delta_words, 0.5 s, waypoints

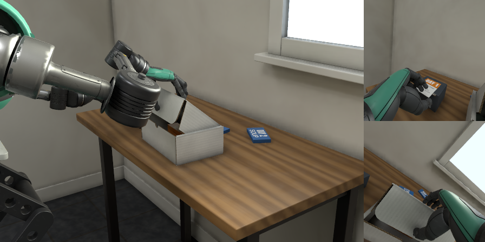R -51 361 1211, 23 96 13, 85 -27 45, 67, tips 15 7 125, 21 89 126, 4 90 125, -12 87 122, -27 85 110. L -230 408 1371, 79 56 25, 2 38 -92, 25, tips 15 -27 124, 21 -67 125, 4 -67 125, -13 -67 122, -28 -69 109. Base. Camera 1298, -1 33 94, 100 2 0

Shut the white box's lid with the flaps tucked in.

R left 10 down 31 near 5 tipaway 5 tipright 10 close 18t500505500i500497500m500497500r500497500l499501499 L left 4 down 14 away 7 tipaway 18 cw 7 tipleft 9 close 1t500500500i500501500m500500500r500500500l500500500 B500500500
